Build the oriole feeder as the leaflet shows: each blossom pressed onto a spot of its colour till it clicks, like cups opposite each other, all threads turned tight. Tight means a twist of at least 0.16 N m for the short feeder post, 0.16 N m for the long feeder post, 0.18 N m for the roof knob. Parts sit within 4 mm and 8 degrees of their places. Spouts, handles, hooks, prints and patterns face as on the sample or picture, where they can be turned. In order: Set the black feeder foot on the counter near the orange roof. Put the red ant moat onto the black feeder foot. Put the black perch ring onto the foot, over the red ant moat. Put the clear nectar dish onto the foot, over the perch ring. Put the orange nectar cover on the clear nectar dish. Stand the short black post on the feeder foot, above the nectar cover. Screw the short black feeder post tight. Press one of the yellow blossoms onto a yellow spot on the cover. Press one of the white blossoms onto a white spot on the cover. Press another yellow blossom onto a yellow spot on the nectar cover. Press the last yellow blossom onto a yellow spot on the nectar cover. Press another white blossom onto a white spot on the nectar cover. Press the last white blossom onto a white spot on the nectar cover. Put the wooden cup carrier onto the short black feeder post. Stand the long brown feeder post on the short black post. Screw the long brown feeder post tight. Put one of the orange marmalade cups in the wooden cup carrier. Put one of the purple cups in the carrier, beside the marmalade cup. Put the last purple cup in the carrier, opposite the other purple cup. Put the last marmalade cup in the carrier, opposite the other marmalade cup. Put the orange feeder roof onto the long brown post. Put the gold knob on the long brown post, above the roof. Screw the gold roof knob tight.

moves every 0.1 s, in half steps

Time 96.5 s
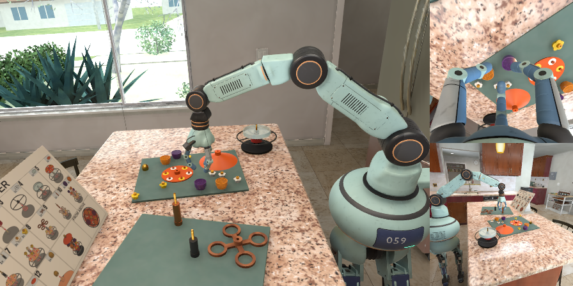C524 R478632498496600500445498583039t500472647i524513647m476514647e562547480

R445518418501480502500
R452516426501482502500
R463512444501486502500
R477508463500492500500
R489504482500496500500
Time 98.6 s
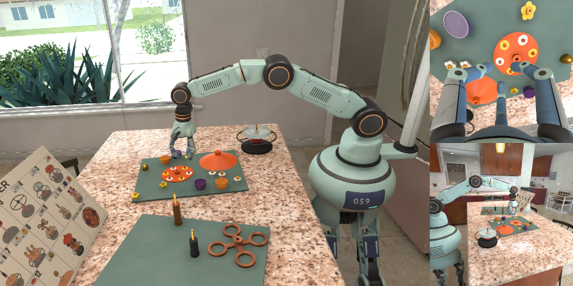C524 R462636535495600500433497574039t500472647i524513647m476514647e550558527

B487498499
hold
hold
hold
hold
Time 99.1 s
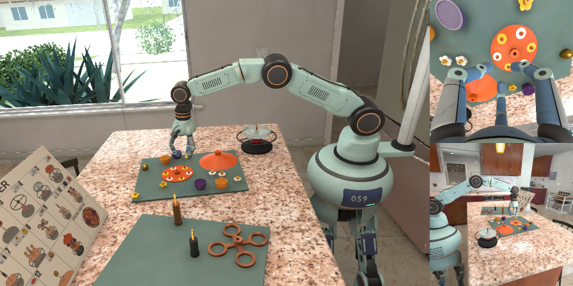C524 R461636537495600500433497574039t500472647i524513647m476514647e549558530

hold
hold
hold
R490510501
R478522502
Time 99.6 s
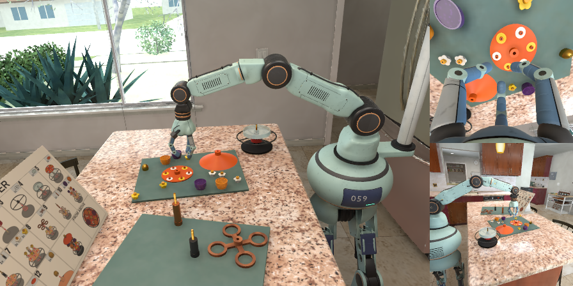C524 R461637538495600500433497574039t500472647i524513647m476514647e549559531

R465534502
R456540500
R461538501
R473528499
R487514499
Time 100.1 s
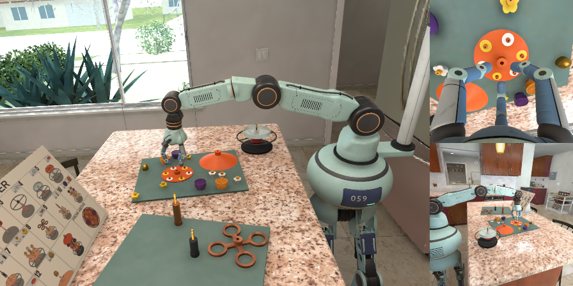C524 R451646538496600500433497574039t500472647i524513647m476514647e541578532

hold
hold
hold
R498500501
hold
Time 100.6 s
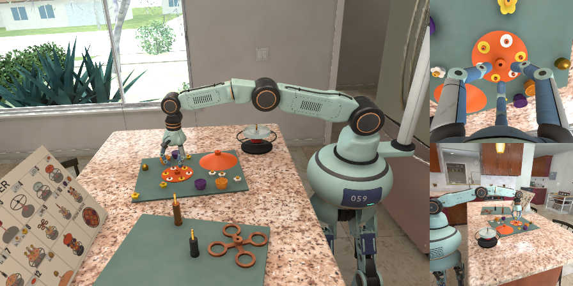C524 R451646538495600500433497574039t500472647i524513647m476514647e540580533

R500500500
hold
hold
R500510500
R501522498501500498500
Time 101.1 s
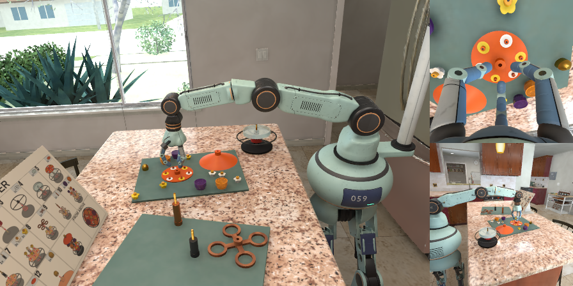C524 R451648538495600500433497574039t500472647i524513647m476514647e540580533

R501532498
R501538498499500498500
R502530499
R500522500
R500512500
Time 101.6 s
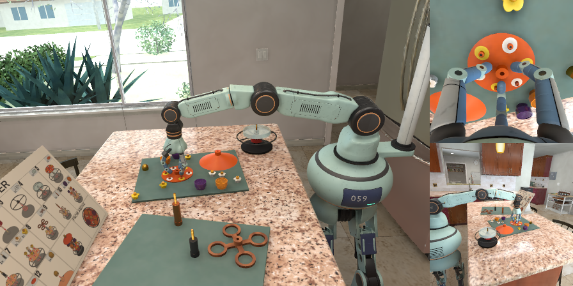C524 R451655538497600500433498574039t500472647i524513647m476514647e539583532

hold
hold
Rt500507500i495497500m506497500
Rt500506500i496498500m504498500
Rt500506498i493496497m507496497
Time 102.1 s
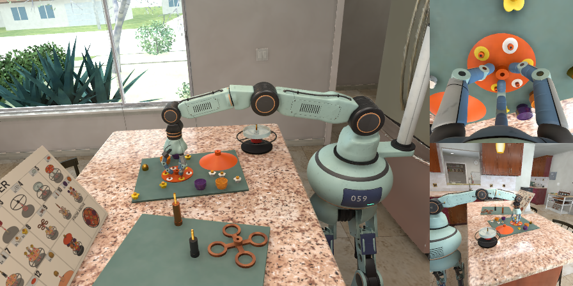C524 R451656538497600500433498574030t500478647i521511647m480512647e539583532

Rt500505500i496498500m504497500
Rt500505500i496498500m504498500
Ri498499501m502499501
Rt500503500i496498500m504498500
Rt500504498i496498498m504497498
Rt500509496i488493494m512493494
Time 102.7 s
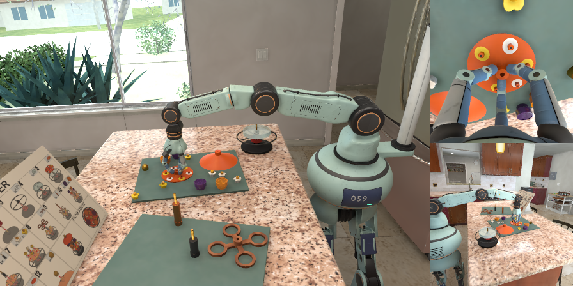C524 R451656538497600500433498574020t500483647i517509647m484509647e539583532

Rt500515492i482489489m518489489
Rt500515492i481489488m519489488
hold
R500498500m518491489
R500496500i482489489
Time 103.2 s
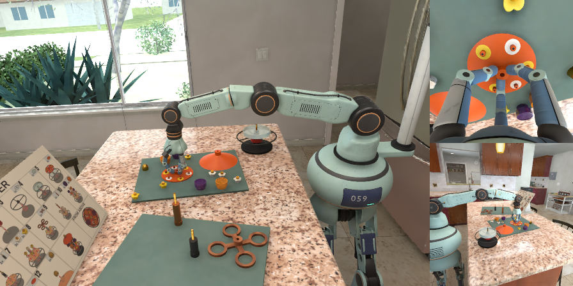C524 R451656538497600500433498574017t500484646i515509646m485507646e539583532

R500490500m519492489
R500482500
R504472505500506500500
R520458526500526500500
R536446548499546498500
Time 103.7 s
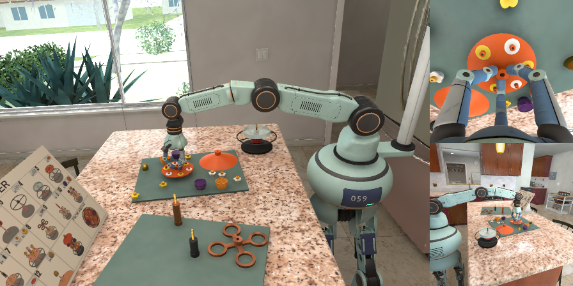C524 R453649540497600501440497580017t500484646i515509646m485508646e541577533

R552450564498562499500
R559460577498574499500
R560468579499578498500
R560470581499580498500
R562472580499580498500
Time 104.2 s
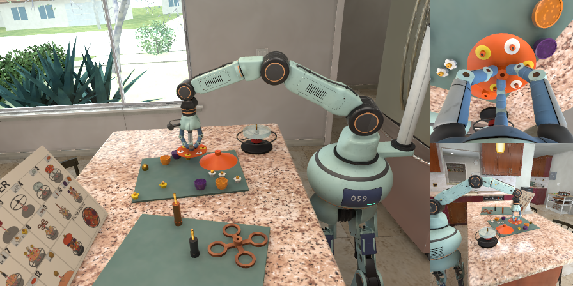C524 R468639560498600501504499600017t500484646i515509646m485508646e551556541

R562474580501578498500
R562474578501578498500
R562472580499580498500i482488489m519493489
R562472580499580498500
R560474581502578499500
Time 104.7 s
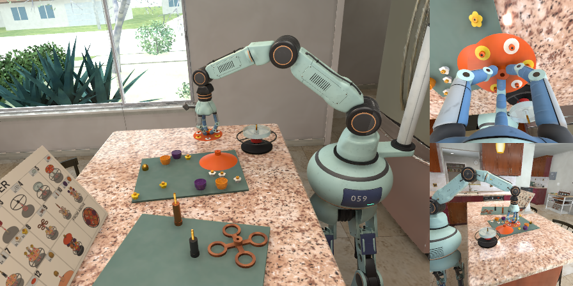C524 R485631582500600501571499570017t500484646i516508646m486508645e562544550

R560474579504578499500
R562474578503578497500
R559474577501576498500
R553478568502568499500
R539482551502552499500
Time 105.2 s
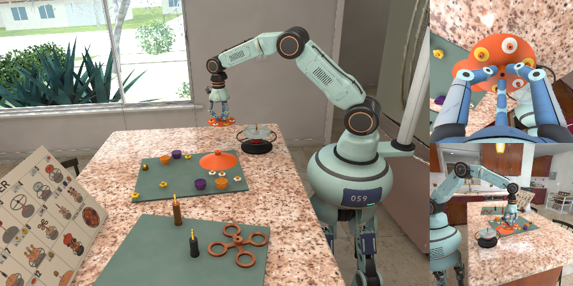C524 R501625603502600502600497507017t500484646i516508646m486509645e571539558

R526488534502534499500
R513494517502516499500i481490489m517491490
hold
hold
hold
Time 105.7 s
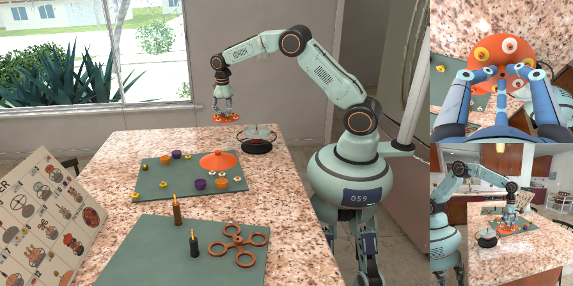C524 R505623608503600502600497491017t500484646i516508646m486509645e572538560

hold
Ri480490488m517490490 B501500500
B509501500
B522504500
B537507500
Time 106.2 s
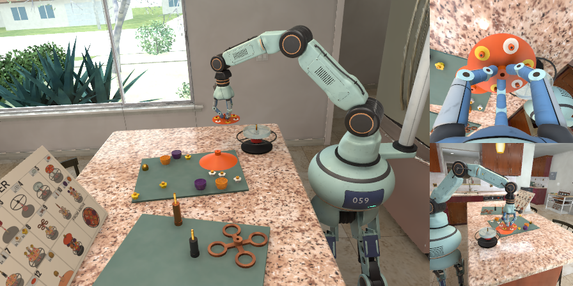C524 R506624603503600502600497491017t500484646i516509646m486508645e573538556

B548508500
B555509500
B553509500
B548508500
B536506500
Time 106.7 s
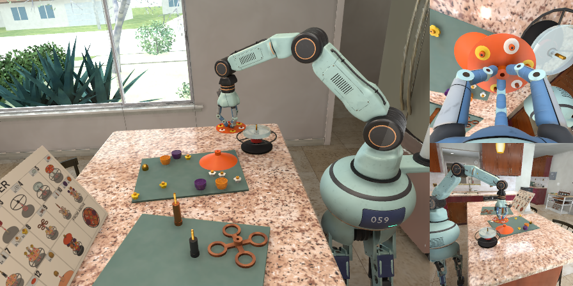C524 R510623574503600503600497491017t500484646i516509646m486508645e577538528

B523504500
hold
hold
hold
Rm518492490
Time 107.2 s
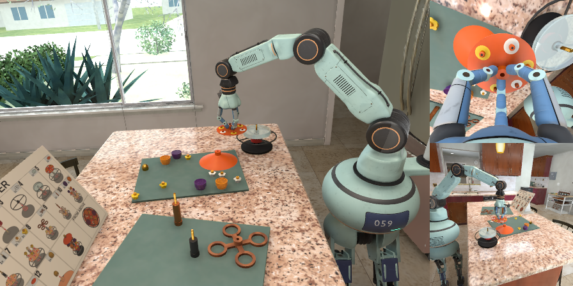C524 R510623571503600502600497491017t500484646i516509646m486508645e578538523

hold
hold
hold
hold
R500502500
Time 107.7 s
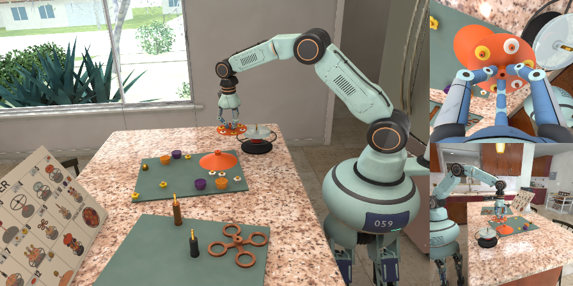C524 R510623571503600503600497491017t500485646i516509646m486508645e578538523

hold
hold
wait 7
R513500511500502500500
R529500521
R548498536t501513493i481488488m518493490
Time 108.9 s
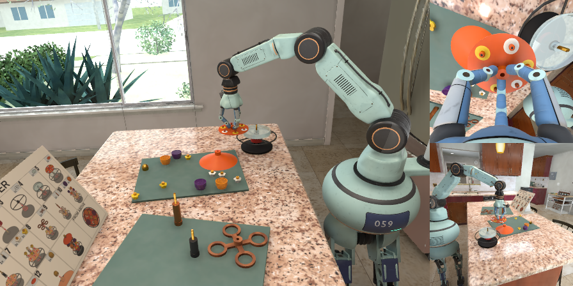C524 R513624573503600502599497490017t500485646i516509646m486508645e579537523

R561498547
R569500551
R571500553
R569500553502500499500
R567500552
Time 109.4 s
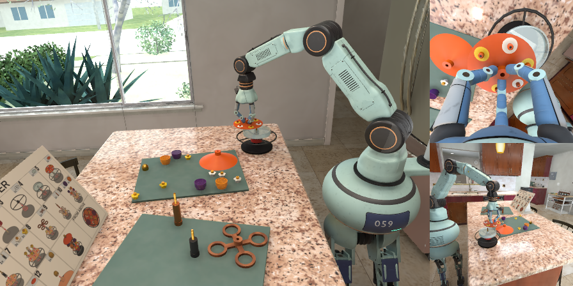C524 R531623587503600503599498490017t500484646i516508646m486509645e588532528

R555506540
R537516527t501513493i480490487
R518522513
R505522505
R500518500
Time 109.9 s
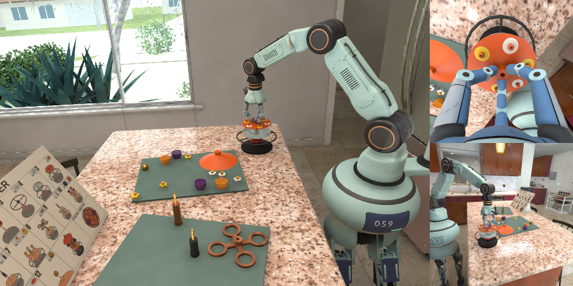C524 R540628593503600503599498490017t500485645i516508645m486509645e591532532

R499514498
hold
hold
hold
R500512500
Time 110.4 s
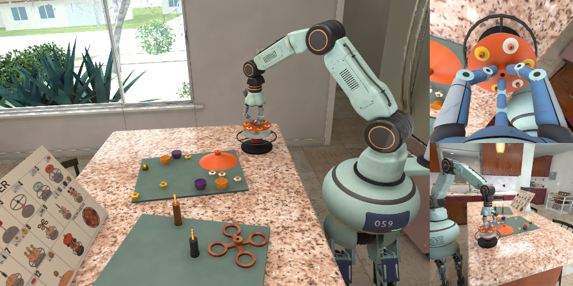C524 R540629593503600503599497490017t500485645i516509645m486509645e591533532

R500526500
R500528500t501513494i480490488m517491490
R500520500
R500510500
hold
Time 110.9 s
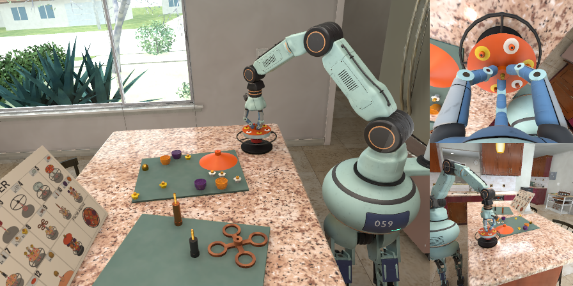C524 R540635593503600503599497490017t500485646i516509645m486508645e590534533

hold
Rt501510495i484492491m514494493
Rt500503499i494497498m505498498
Rt500499500i501500500m499500500
R500500500t500497500i503501500m497501500
Rt500495500i504502500m496502500
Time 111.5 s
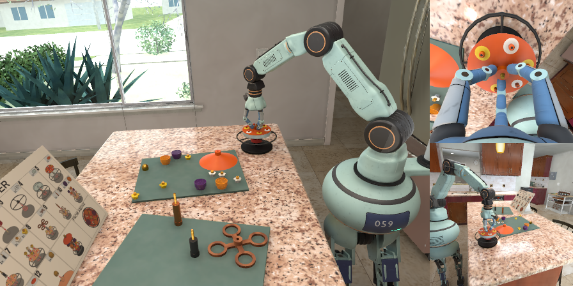C524 R540635593503600503599497490022t500482646i518510646m484509646e590534533

R500500500t500490500i507505500m492505500
R500496500i506504501
R500490500i503502501m496503501
R500484500
R500474500
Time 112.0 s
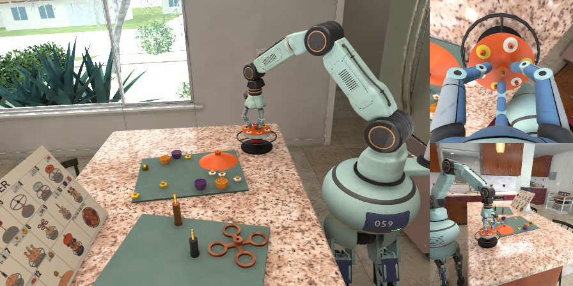C524 R540632593503600503599497490038t500473646i524514647m477514647e590533533

R498446494t500500501
R493424483500496500500
R482424457500490500500
R473440433499486498500
R468466416498482499500
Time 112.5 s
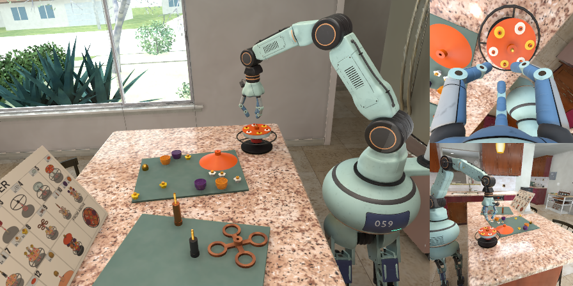C524 R535615582503600504600497498038t500473647i524514647m477514647e593527524

R463488405498480501500
R462500403498480501500
R461504401498478499500
R462506403498478499500
R460508401498478501500
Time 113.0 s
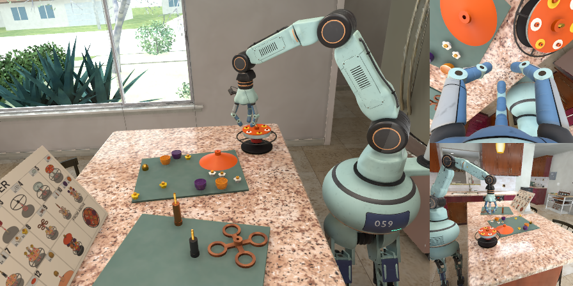C524 R525615555503600503598497519038t500473647i524514647m477514647e592524511

R460506401498478501500
R461506401498478501500
R461506401498480501500
R462506403496480501500
R462506403496480501500
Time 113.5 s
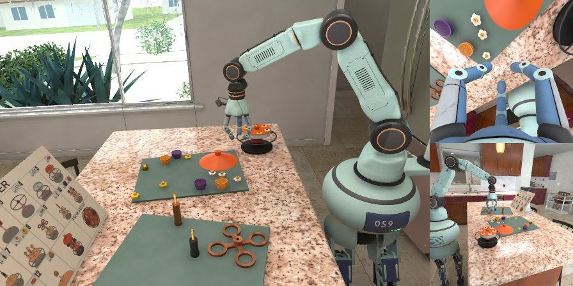C524 R515617528502600502592497538038t500473647i524514647m477514647e590523500

R461506401498478501500
R461506401498478501500
R462506403498478501500
R462508403498480501500
R460506403498480501500
